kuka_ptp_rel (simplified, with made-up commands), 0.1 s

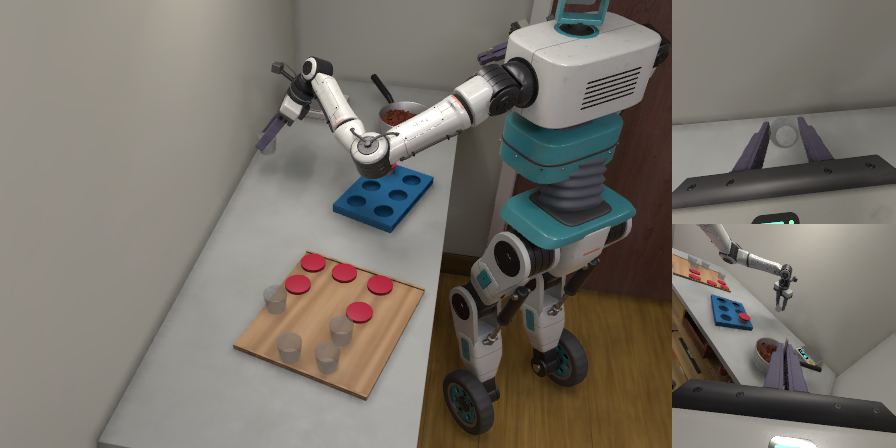R joints 16 5 6 122 -99 96 115, 415 -41 224, 18 95 -24, 91 -8 40, 3. L joints 14 66 -1 97 -142 87 56, 480 628 112, 34 46 -82, 80 -60 0, 51. Torso joints 361. Base. Camera -983 1219 1091, 68 -38 -63, -48 -88 1

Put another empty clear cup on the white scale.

R: PTP_REL {A1 -0.05, A2 -0.01, A3 -0.02, A4 0.06, A5 -0.02, A6 -0.01, A7 0.02}
R: GRIP(0.0)
L: PTP_REL {A1 -0.18, A2 0.06, A3 0.14, A4 0.03, A5 0.05, A6 -0.05, A7 0.00}
L: GRIP(48.5)
SET_base({forward 0.0, left 0.0, turn_left -1.70})
